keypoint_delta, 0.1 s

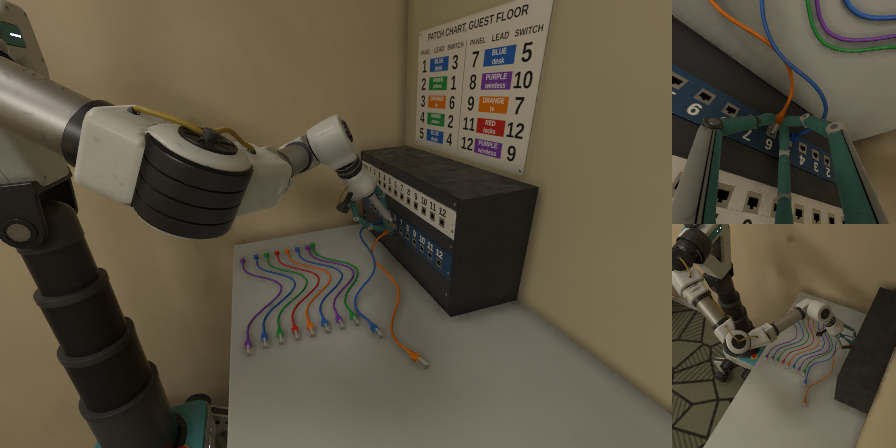R 106 346 758, 42 85 33, -46 -11 88, 6, tips 0 -20 198, 6 1 200, -2 2 199. Base. Camera 1262, -3 40 92, 100 6 0

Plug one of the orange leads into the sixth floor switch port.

R504493510497507479496504498t500512497i480490491m517490492 B500500500
